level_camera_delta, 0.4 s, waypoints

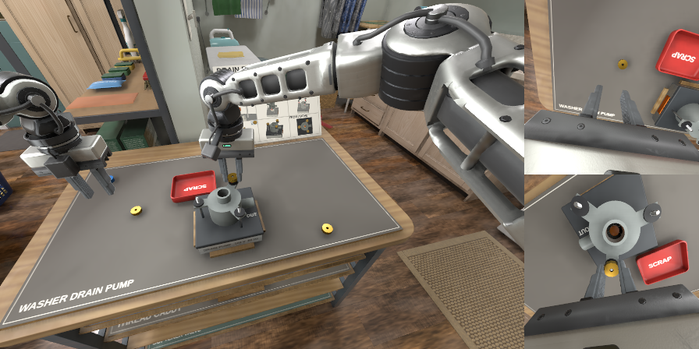R -74 338 371, -1 100 0, -100 -1 -3, 23. L -361 324 307, 0 100 0, 97 0 25, 33. Base. Camera 466, 0 67 74, 100 0 0

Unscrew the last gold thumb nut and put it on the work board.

R500500499500401500477 L500500500 B500500500
